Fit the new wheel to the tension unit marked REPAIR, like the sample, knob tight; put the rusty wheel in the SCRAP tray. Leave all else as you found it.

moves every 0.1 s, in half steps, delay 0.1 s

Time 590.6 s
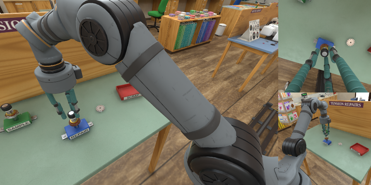C540 R441605338500600500494500600039e490518308

R500500500500602500500
R500500500501564498500
hold
R500500500500502500500
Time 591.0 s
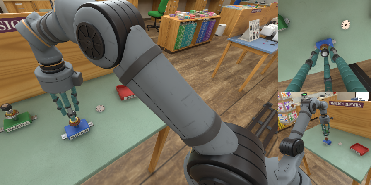C540 R441605338500600500551500586039e489519306

hold
hold
R500500500500488500480
R500500500500472500500
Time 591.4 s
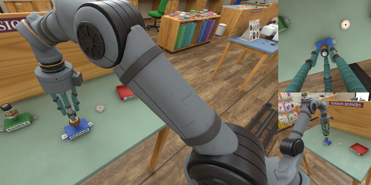C540 R441605338500600500550500587039e490519306

R500500500500438500500
R500500500500406500500
R500500500500392500500
R500500500500390500500
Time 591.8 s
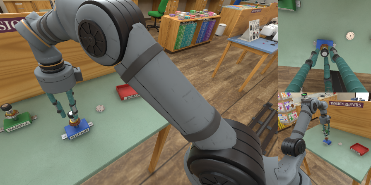C540 R441605338500600500488500599037e490518307

R500498500500390500500
R500498500499390502500
R499498502499388502500
R499498502499388502500
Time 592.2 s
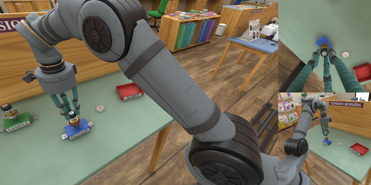C540 R441605338500600500425500566029e491517309

R499498502500388500500
R499496502500388500500
R499496504499390502500
R499496504499388502500
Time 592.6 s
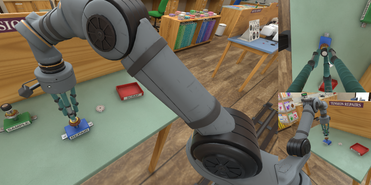C540 R441605338500600500401500488029e492517310

R499496504500390500500
R499496504500390500500
R499496504500390500500
R499496504500388500500
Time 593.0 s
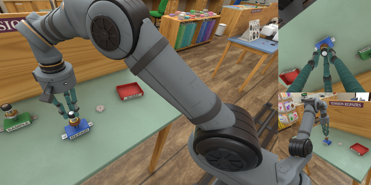C540 R441605338500600500451500413029e493518312

R499496504500388500500
R499496504500390500500
R499494504499390502500
R499494504499390502500
